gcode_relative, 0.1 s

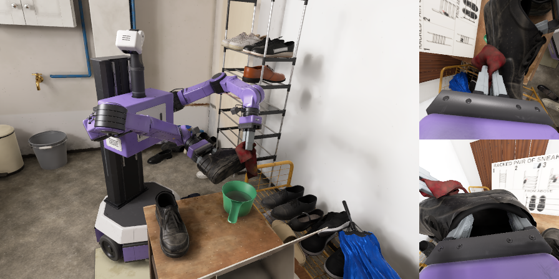R 546 -84 764, 96 -12 -27, -13 -99 -3, 76. L 618 20 822, 21 -44 -88, -78 47 -42, 11. Base. Camera 951 -834 1277, -46 77 -43, 84 54 6

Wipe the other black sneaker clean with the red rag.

T1 G91 G1 X0.0 Y0.0 Z0.0 A0.0 B0.0 C0.0 S94.0
T2 G91 G1 X-1.9 Y27.0 Z-8.2 A0.0 B0.0 C0.0 S6.2
